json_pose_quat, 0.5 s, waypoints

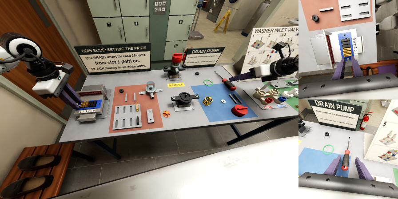R 477 -619 71, 59 -4 -80, -6 -100 0, 58. L 490 258 70, 0 0 -100, -99 10 0, 25. Base. Head -13 52. Camera 144 -17 452, 61 -14 -78, -22 -98 0
{"right": {"position": [0.477, -0.619, 0.071], "rotation": [0.009, 0.949, -0.028, 0.313], "gripper": 0.058}, "left": {"position": [0.490, 0.258, 0.070], "rotation": [0.001, -0.670, 0.742, 0.000], "gripper": 0.025}, "base": [0.000, 0.000, 0.000], "head": [-0.221, 0.900]}

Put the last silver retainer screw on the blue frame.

{"left": {"position": [0.488, 0.251, 0.093], "rotation": [0.002, -0.670, 0.742, 0.000]}}
